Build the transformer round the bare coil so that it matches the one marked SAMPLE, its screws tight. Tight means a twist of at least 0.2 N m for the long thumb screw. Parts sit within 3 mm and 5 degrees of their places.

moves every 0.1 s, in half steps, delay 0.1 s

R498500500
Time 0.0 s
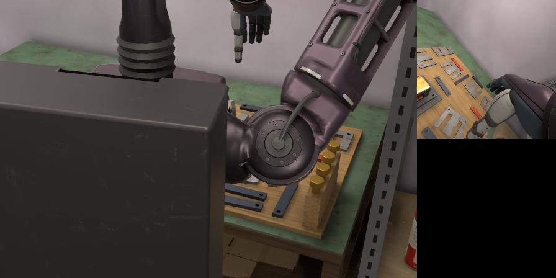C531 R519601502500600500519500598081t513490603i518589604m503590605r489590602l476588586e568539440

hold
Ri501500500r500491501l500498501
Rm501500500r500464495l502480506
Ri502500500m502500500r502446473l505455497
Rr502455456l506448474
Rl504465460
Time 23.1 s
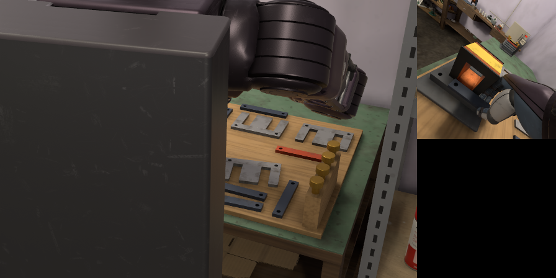C531 R493661518495600493408499538015t513525604i520552606m506552605r491536547l481535543e555603463

R498498498t500499500i500501500m500501500
Rt500497500i500503500m500503500
R500498502502500498500t500496500i500505500m500505500
R507498522508500494500t500494500i500508500m500507500r500499504l500499503
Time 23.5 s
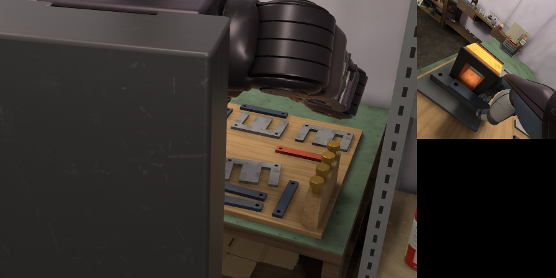C531 R493661518496600493408499538020t513522604i520554606m506555605r491536547l481535543e555603463

R516498543514500493500t500497500i500506500m499505500r500499503
R519498555512500495500t500499500i500503500r500498506l501498505
R521500555r500500503l500499502
R520500543r500501503l501498503
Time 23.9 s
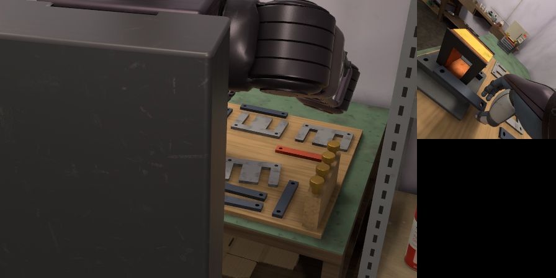C531 R498661529499600500408499538029t513519604i520560606m505560605r491534552l482533547e550601466

R519500525r500500502l501499502
R526500505r500500502
R531504490l500500501
R519504481r500500501l500500501
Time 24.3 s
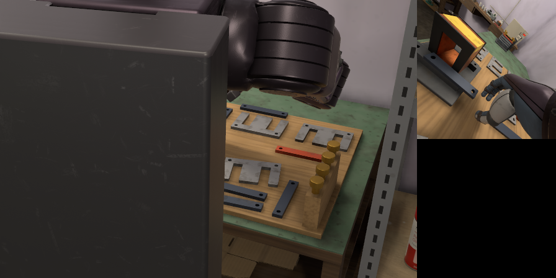C531 R503662532499600500408499538028t513519604i520560606m505560605r491535554l482532549e550601466

R499502480r500499501
R486500471
R480500461
R482498457e531502486
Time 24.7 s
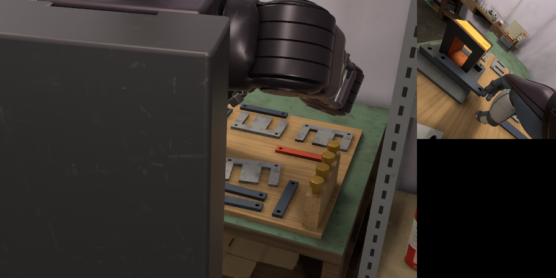C531 R502662527500600500408499538028t513519604i520560606m505560605r491534555l482532550e554602464

R484498461e527498490
R487498475
R491500483
Ri500499499
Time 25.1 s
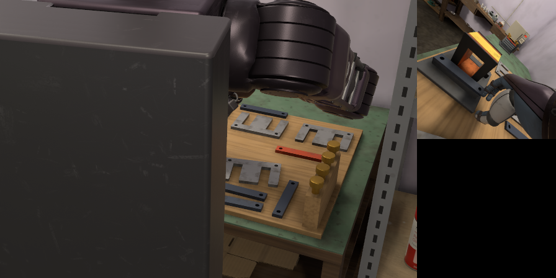C531 R500662520500600501408499538028t513519604i520560606m505560605r491534555l482532550e559602461

R498500498
R502494506
R505486516
R507472524
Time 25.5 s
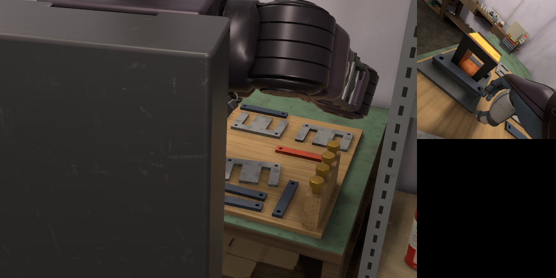C531 R500661522499600500408499538028t513519604i520559605m505560605r491534555l482532550e559601462

R505462522
R501472512
hold
hold
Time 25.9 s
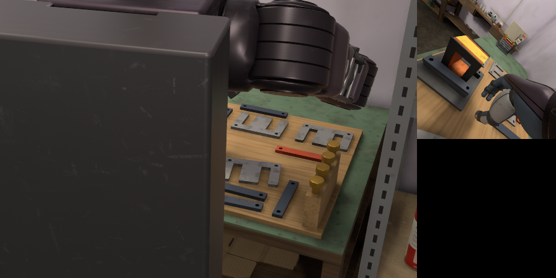C531 R501656525499600500408499538028t513519604i520559605m505560605r491534555l482532550e559599464

Ri500501500
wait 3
R506500492500496500500t500493500i500507500m500507500
R519502483500494500500t500491500i500509500m500509500
R536506468500492498500
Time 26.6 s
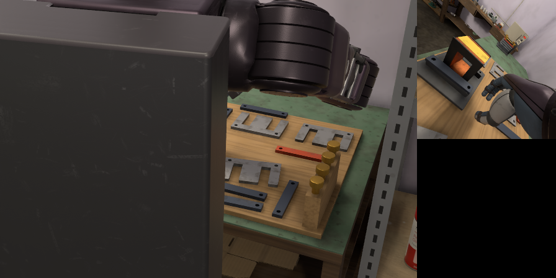C531 R503656524499600500407499536034t513516604i520563605m505563605r491534555l482532550e559599463

R551508457500488498500
R563512446500484500500
R570514440500482500500
R567512442500484500500
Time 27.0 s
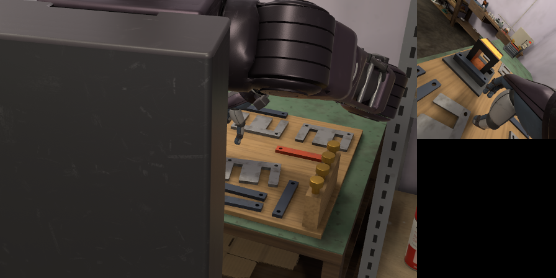C531 R516658513500600501403500526046t512510604i520569605m505568605r491534555l482532550e572600454

R557510449498486500500
R540508464498490500500
R525506477498494500500
R513502489e510492495
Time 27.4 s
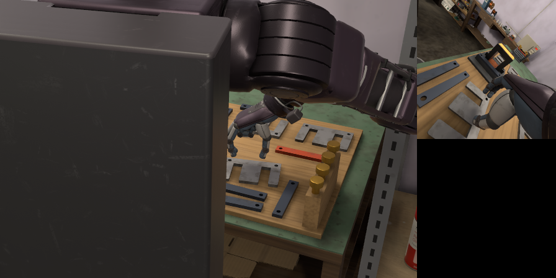C531 R526660505500600501402500519046t512510604i520569605m505568605r491534555l482532550e578600447

R502500496500498500500
hold
hold
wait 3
R498510498
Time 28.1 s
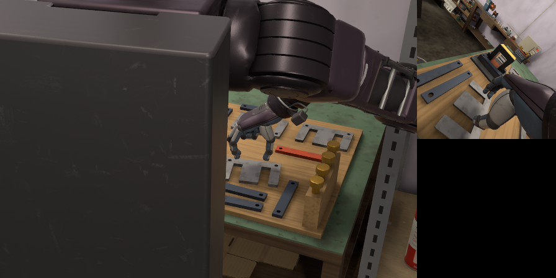C531 R527660505500600500402499518046t512510604i520569605m505568605r491534555l482532550e579599447

R498522498
R498532500500502498500
R496536500
R496528498
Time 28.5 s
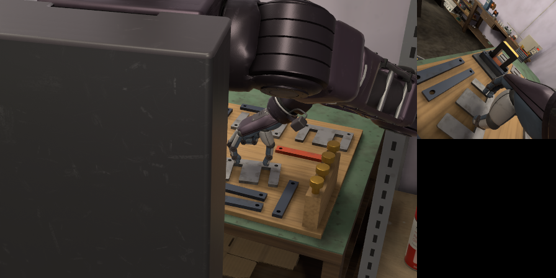C531 R527666505500600500402500518046t512510604i520569605m505568605r491534555l482532550e577602447

R498516498500500500500
hold
hold
hold
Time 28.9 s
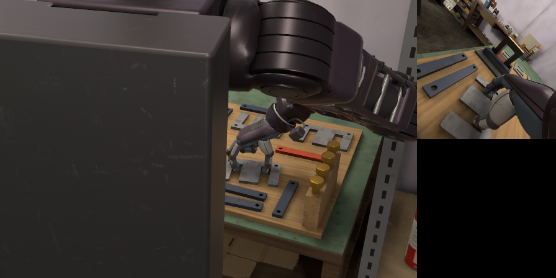C531 R527669505500600500402500518046t512510604i520569605m505568605r491534555l482532550e576603447

R498500500t500506500i500495500m500495500
hold
Rt500506500i500495500
Rt500499500i500496500m500495500
Rt500499500i500496500m500496500
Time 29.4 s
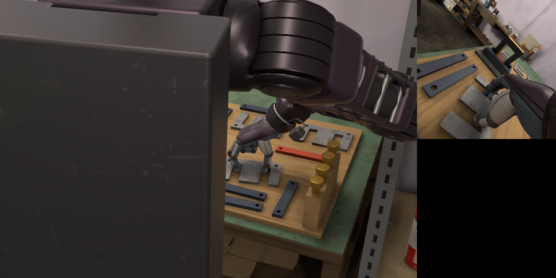C531 R527669505500600500402500518038t513513605i520564605m505564605r491534555l482532550e576603447

Rt500501500i500501500m500500501
Rt500504500i500501500m500501500r500500499
Rt500504500m500501500l500501499
Rt500504500
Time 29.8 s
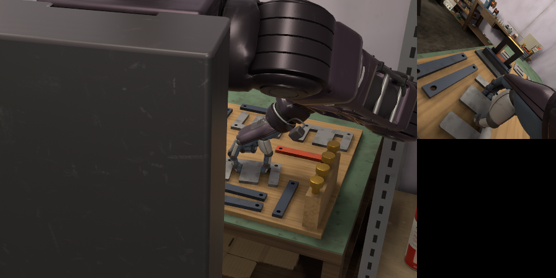C531 R527669505500600500402500518038t513513605i520564605m505564605r491534555l482532550e576603447

Rm500499500r500500499
hold
Rl501500499
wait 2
R498510498t501511498i499495500m500495499r500500499
R498516498t502524494i499489498m500489497r500500498l500500499
R498518498t503536487i498483496m499483494l500500498
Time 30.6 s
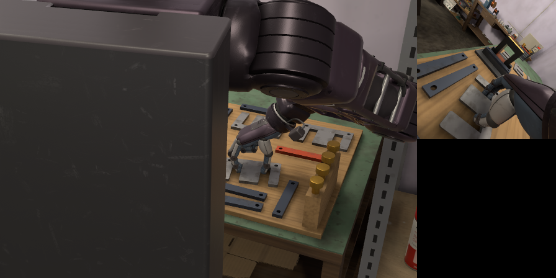C531 R527669505500600501402500518037t513513604i520563605m505563605r491534553l482533548e576603447

Rt504538486i498482496r500500498
Rt504538486i498482496m499483494r500500498l501501498
Rt504538486r500500498l501501498
R498516500t504539485i499481495m500482494r500500498
R498510500r500501498l500500498
R498500500
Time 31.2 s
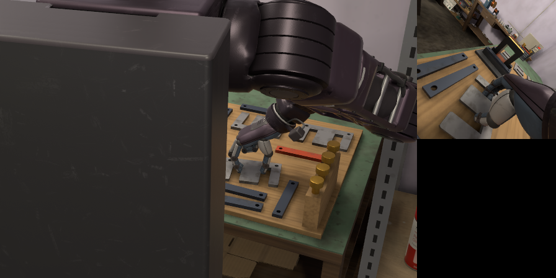C531 R527669505500600500402500518034t512514605i519561605m505561605r492534550l483534545e576603447

R498496498
R498490498m499482493r500501498l500501499
R498478498
R498462500
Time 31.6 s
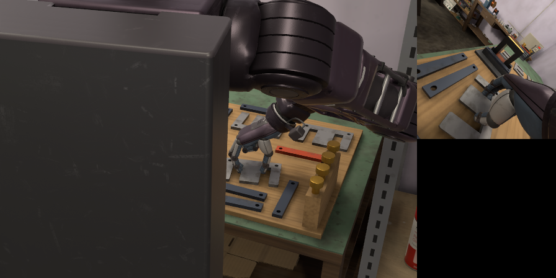C531 R527668504500600500402500518034t512515604i521561605m506561605r492535548l482534543e577603446

R498434500
R498402500
R498384500e532446504
R498384498e528444506
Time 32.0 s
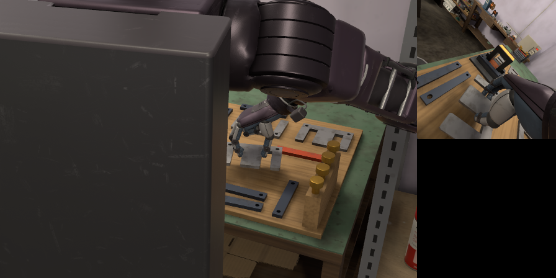C531 R527653505500600501402500518034t512515604i521561605m506561605r492535547l482535543e582595447

R498408498e520458503
R498438498t506539485r500501500e510474505
R496468500e504486504
hold
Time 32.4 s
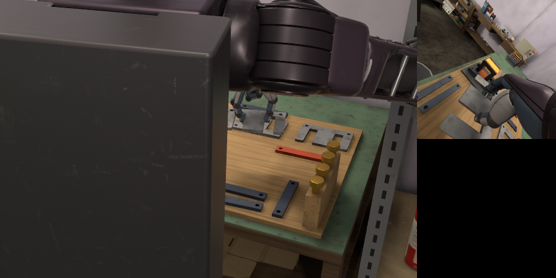C531 R527636505500600500402500518034t512515605i521561605m506561605r492536547l482535543e585588447

hold
hold
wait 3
R496498498
hold
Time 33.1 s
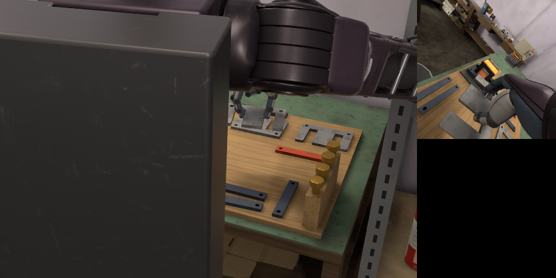C531 R527636505500600500402500518034t513515605i521561605m506561605r492536547l482535543e585588447

hold
R498496498
hold
B501504503
B505514512
B511529524
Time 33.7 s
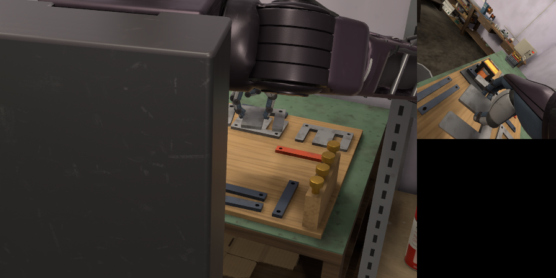C531 R525636505500600500402500518034t513515605i521561605m506561605r492536547l482535543e582588450

B515542535
B517550542
B517551543
B516547539
